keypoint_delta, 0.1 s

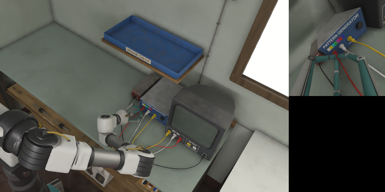R 69 1241 994, 60 45 66, -4 85 -53, 4, tips 0 -8 198, 8 4 197, -8 3 198. Base. Camera 1283, 6 74 67, 100 -8 0

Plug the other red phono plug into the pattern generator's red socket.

R504499505499504497499497502t500501499i495499499m506498498 B500500500
